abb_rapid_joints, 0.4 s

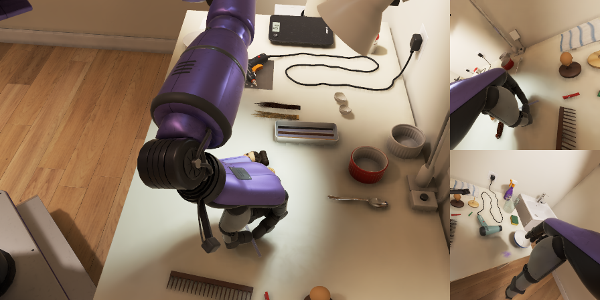R joints 100 9 -87 109 60 -98 97, 657 86 1011, 0 0 -100, 100 0 0, 168, tips 26 -19 216, 37 182 218, 7 183 219, -22 184 213, -49 181 180. L joints 81 61 -93 116 52 -107 136, 651 559 780, 0 0 -100, -16 -99 0, 0, tips 29 -69 195, 32 -93 198, 11 -76 118, -17 -71 106, -37 -70 95. Torso joints 406. Camera 1019 186 1614, -53 43 -73, 63 78 0
T_ROB_R: MoveAbsJ [100.1,9.4,-86.8,109.3,59.5,-97.8,96.9], vmax, fine, tool0;
T_ROB_R: g_MoveTo 168.0;
T_ROB_R: Set_thumb [26.2,-18.5,216.2];
T_ROB_R: Set_index [36.9,182.4,218.3];
T_ROB_R: Set_middle [6.9,183.1,219.3];
T_ROB_R: Set_ring [-21.9,183.8,212.8];
T_ROB_R: Set_little [-49.1,180.8,180.0];
T_ROB_L: MoveAbsJ [80.7,60.7,-92.9,115.9,51.9,-106.7,136.1], vmax, fine, tool0;
T_ROB_L: g_MoveTo 0.0;
T_ROB_L: Set_thumb [29.0,-69.1,195.2];
T_ROB_L: Set_index [31.8,-93.4,197.7];
T_ROB_L: Set_middle [11.5,-75.8,118.1];
T_ROB_L: Set_ring [-16.8,-70.6,105.6];
T_ROB_L: Set_little [-36.8,-70.1,95.5];
Set_torso [405.7];

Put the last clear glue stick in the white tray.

T_ROB_R: MoveAbsJ [100.0,9.3,-86.9,109.3,59.5,-97.8,97.0], vmax, fine, tool0;
T_ROB_R: Set_index [36.9,182.3,218.3];
T_ROB_R: Set_ring [-22.0,183.8,212.8];
T_ROB_L: MoveAbsJ [85.6,65.4,-91.0,120.7,53.5,-107.1,128.2], vmax, fine, tool0;
T_ROB_L: Set_thumb [30.1,-73.6,193.1];
T_ROB_L: Set_index [32.2,-89.0,195.6];
T_ROB_L: Set_middle [11.5,-77.0,111.4];
T_ROB_L: Set_ring [-17.8,-71.8,99.1];
T_ROB_L: Set_little [-36.9,-71.6,90.2];
Set_torso [406.7];
